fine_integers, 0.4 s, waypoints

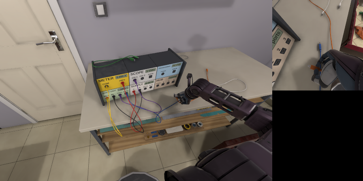R 430 -410 846, 56 47 -68, -14 -76 -64, 1, tips 15 28 90, 17 46 92, 5 38 52, -9 36 47, -18 35 43. Base. Head -22 47. Camera 124 -31 1363, 64 -25 -73, -37 -93 0
42983,-41027,84643,-23831,4326,-6791,118,1486,2818,9030,1657,4634,9177,507,3759,5192,-886,3605,4670,-1848,3527,4252,0,0,0,-3795,8175

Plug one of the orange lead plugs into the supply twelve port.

42955,-41055,84650,-23819,4330,-6792,59,1514,3733,8558,1754,3752,8602,505,3763,5232,-856,3588,4683,-1805,3486,4275,-1229,8972,3,-3798,8175
